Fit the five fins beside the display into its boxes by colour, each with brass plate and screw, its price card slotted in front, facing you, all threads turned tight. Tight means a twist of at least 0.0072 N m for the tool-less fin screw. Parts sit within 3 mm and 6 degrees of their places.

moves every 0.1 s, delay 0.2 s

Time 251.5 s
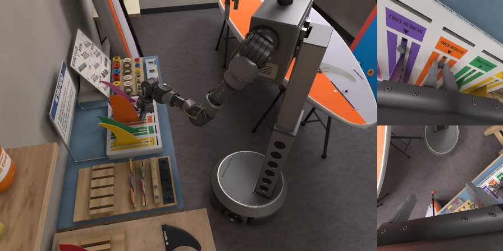C547 R550651577500600500454500411110e578568635 L432765512468594487538500407013e512720474

L500501500500513500503
L500501500
hold
hold
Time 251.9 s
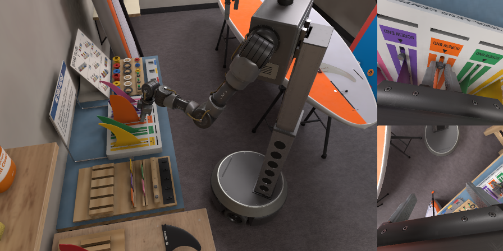C547 R550651577500600500454500411110e578568635 L432766512466594495516501401016e517722474

hold
hold
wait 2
L499500498
L499501496499500501500
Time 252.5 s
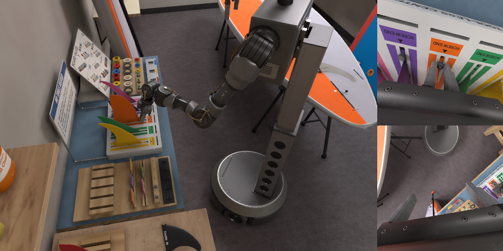C547 R550651577500600500454500411110e578568635 L432766512466594495517501401016e517722474

L509501498
L519501502
L517501505500500500500
L504500506
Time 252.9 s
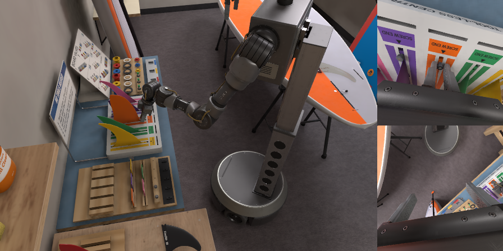C547 R550651577500600500454500411110e578568635 L434766512465594494516500401016e517722473

L484500503
L472500498
L477500494
L493500493
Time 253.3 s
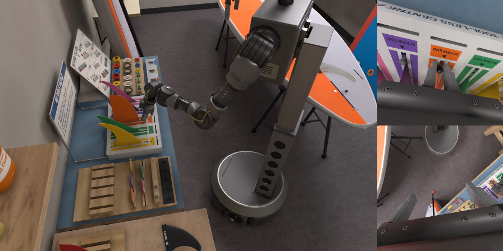C547 R551651577500600500454500411110e578568635 L433766513465594494517500401016e518723473

L515500497
L529499502
L524499507
L507499507
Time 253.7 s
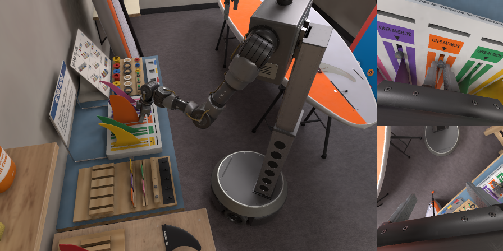C547 R550651577500600500454500411110e578568635 L432766512465594494516500401016e516722473

L485500502
L471501497
L476501493
L494500493
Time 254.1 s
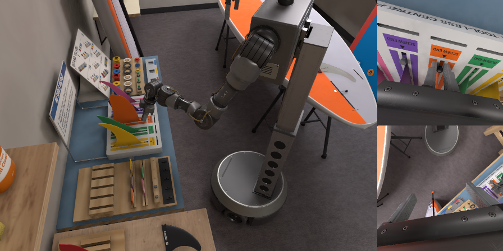C547 R550651577500600500454500411110e578568635 L431766512465594494517500401016e516722474

L516500497
L529498503
L524499507
L507500507
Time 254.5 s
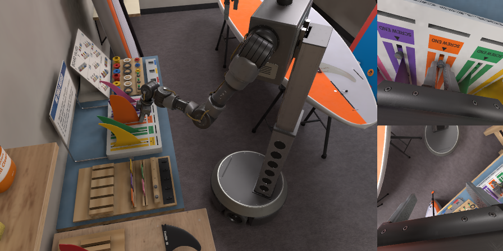C547 R550651577500600500454500411110e578568635 L432766512465594495516500401016e516722473

L485501502
L471501497
L476500494
L493499493
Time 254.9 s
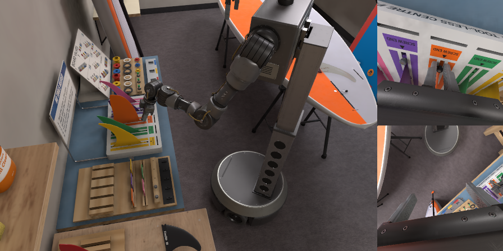C547 R550651577500600500454500411110e578568635 L433766513465594494517500401016e518723473

L517499497
L530499502
L524500506
L507500506
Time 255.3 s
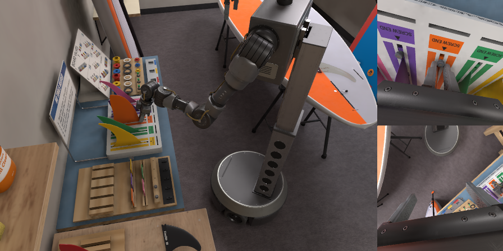C547 R550651577500600500454500411110e578568635 L432766512465594495516500401016e516722474

L485501503
L471501498
L476500494
L493499493
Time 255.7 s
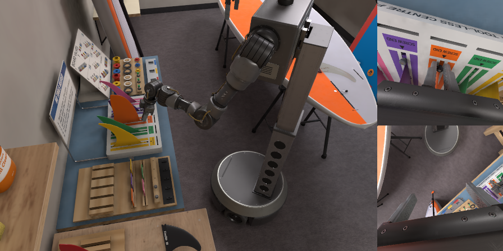C547 R550651577500600500454500411110e578568635 L433766513465594494517500401016e518723473

L516500497
L529499502
L525500506
L508500506
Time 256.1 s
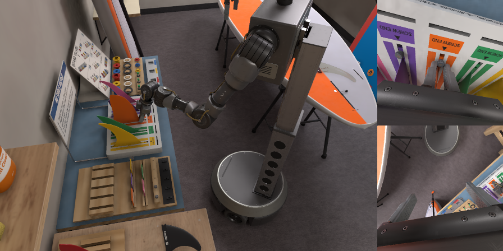C547 R550651577500600500454500411110e578568635 L432766512465594495516500401016e516722474

L485500503
L471501498
L476500494
L493500493
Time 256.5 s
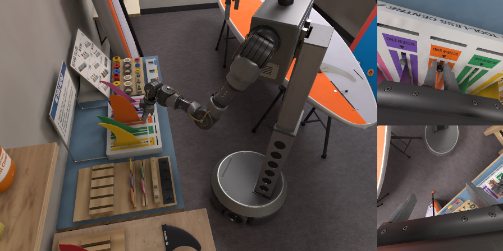C547 R550651577500600500454500411110e578568635 L431766512465594494517500401016e516722474

L516499497
L529499503
L524499506
L508500506
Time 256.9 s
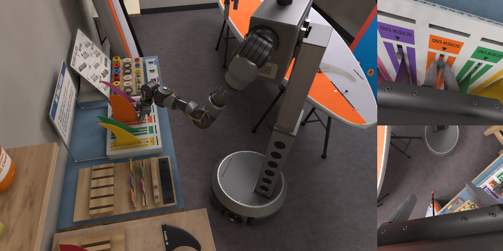C547 R550651577500600500454500411110e578568635 L432766512465594495516500401016e516722474

L484500502
L471501498
L476500494
L494500494
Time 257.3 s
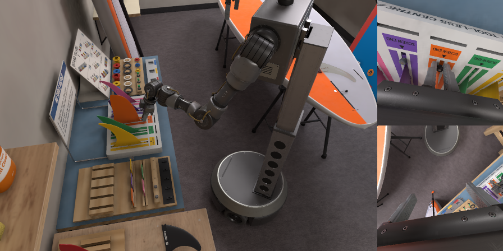C547 R550651577500600500454500411110e578568635 L433766513465594494517500401016e518723473

L516500497
L530499502
L524500506
L507500506
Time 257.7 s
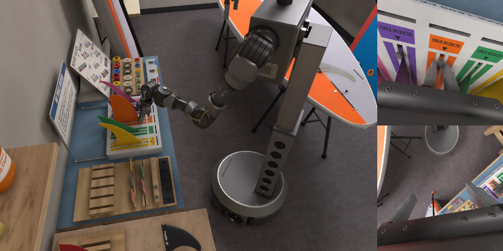C547 R550651577500600500454500411110e578568635 L432766512465594495516500401016e516722474

L485500502
L471501498
L476500494
L493500494
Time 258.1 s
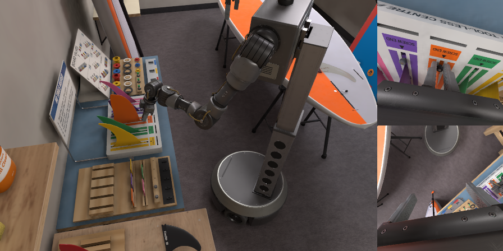C547 R550651577500600500454500411110e578568635 L433766513465594494517500401016e518723473

L514500497
L526499502
L522499506
L507500506
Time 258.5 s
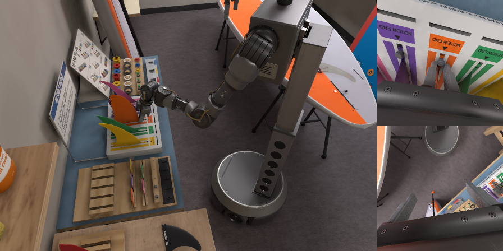C547 R550651577500600500454500411110e578568635 L432766512465594494516500401016e516722474

L488500503
L478501499
L482500495
L495500494
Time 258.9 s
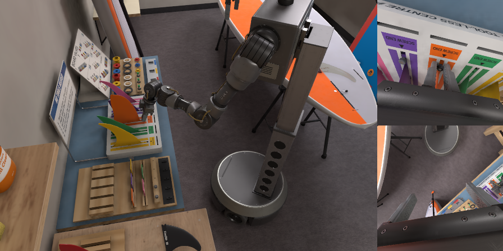C547 R550651577500600500454500411110e578568635 L433766513465594494517500401016e518723473

L512499497
L522499501
L519500505
L506500506
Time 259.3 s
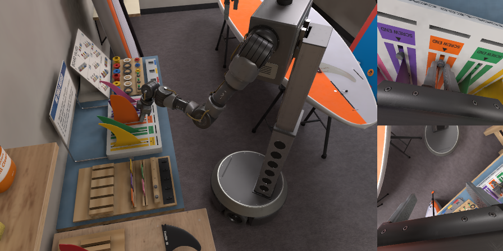C547 R550651578500600500454500411110e578568635 L432766512465594495516500401016e517722474

L489500503
L478501498
L481500495
L495500494
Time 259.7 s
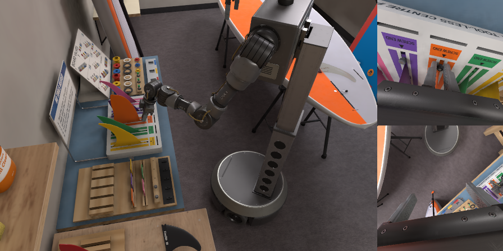C547 R550651577500600500454500411110e578568635 L433766513465594494517500401016e518723473

L512499497
L522499501
L518500504
L506500506
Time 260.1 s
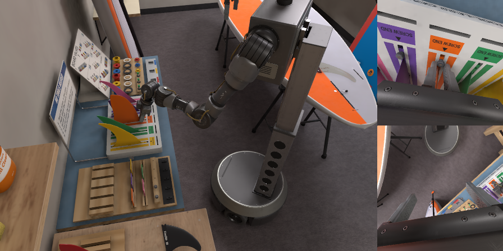C547 R550651577500600500454500411110e578568635 L432766512465594495516500401016e517722474

L493500504
L487501501
L488500500
hold
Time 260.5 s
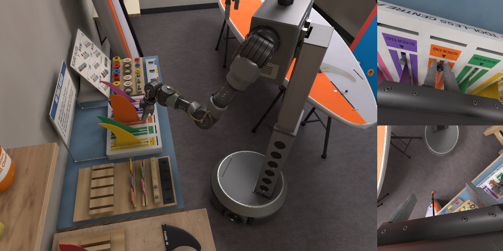C547 R550651577500600500454500411110e578568635 L433766513465594494517500401016e517722474

hold
hold
L500499500
L500499499500500500494
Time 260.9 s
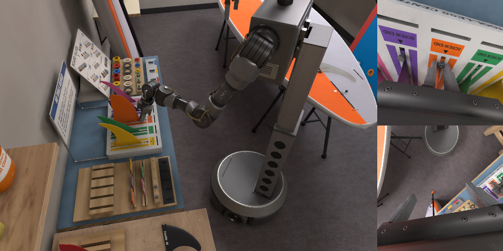C547 R550651577500600500454500411110e578568635 L432766512465594494517500401016e516722474

hold
L500500500
hold
L500500500500501501496
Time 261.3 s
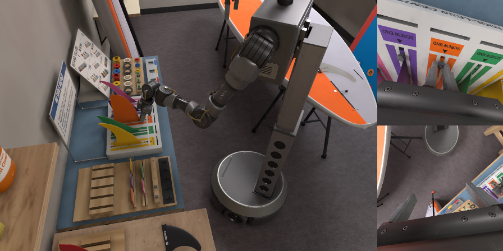C547 R550651577500600500454500411110e578568635 L432766512466594494517500401013e516722474

L500500501500508500500
L500500501500516500500
L500500501501520500500
L501500502500519500500
L501500501500513500500
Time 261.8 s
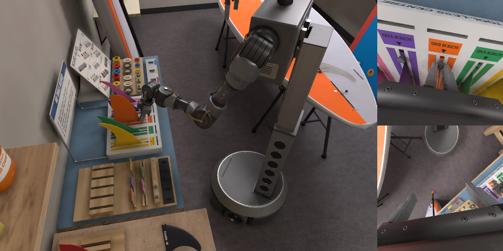C547 R550651577500600500454500411110e578568635 L432766512465594498506500400013e518723474

hold
hold
hold
hold
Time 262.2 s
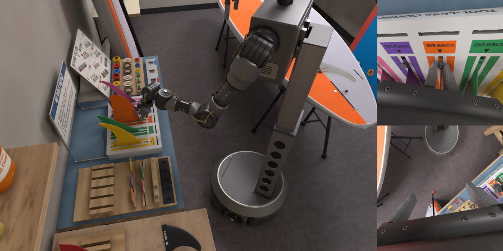C547 R550651577500600500454500411110e578568635 L432766512465594504488500401013e521724476

hold
L500500501
hold
hold
L500500501500501500513
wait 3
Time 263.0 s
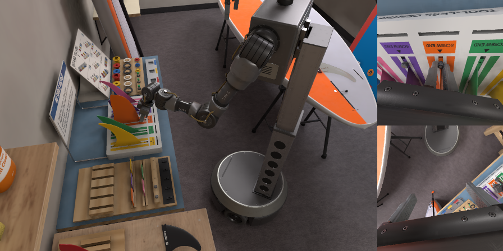C547 R550651577500600500454500411110e578568635 L432766513465594504488500401013e521724476

hold
hold
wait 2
L503493500500493500500
L505486499500487500500
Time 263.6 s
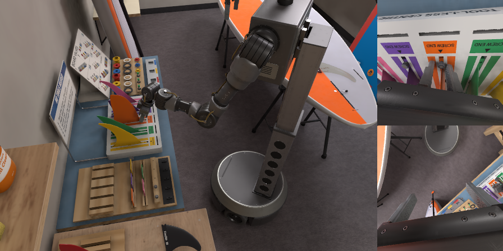C547 R550651577500600500454500411110e578568635 L432766513465594504487500401026e521724476

L507483494500483500500
L509486487500481500500
L510492475500480500500
L511498464500480500500
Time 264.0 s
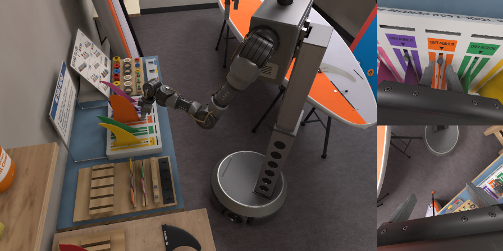C547 R550651577500600500454500411110e578568635 L434760510465593497509500400026e520724473

L511501455500481500500
L513501451500482500500
L514501446500485500500
L515501445500490500500
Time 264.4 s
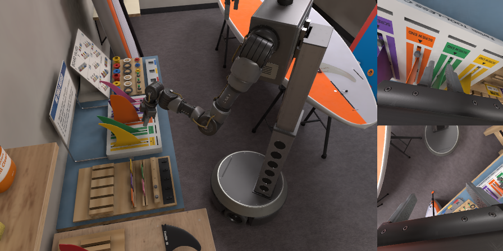C547 R550651577500600500454500411110e578568635 L438760496466593489532501405026e522725465

L515501444499495499500
L515501443
L515502443
L515502444
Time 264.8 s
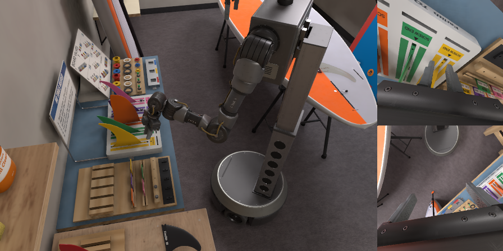C547 R550651577500600500454500411110e578568635 L444760474469594485544500410026e531727456

L515502443
L515501443
L515501444
L514501444
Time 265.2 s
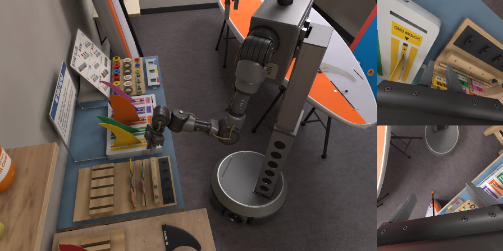C547 R550651577500600500454500411110e578568635 L450761450469594485544500410026e542730456

L514501444
L514501445
L513501448
L511501453
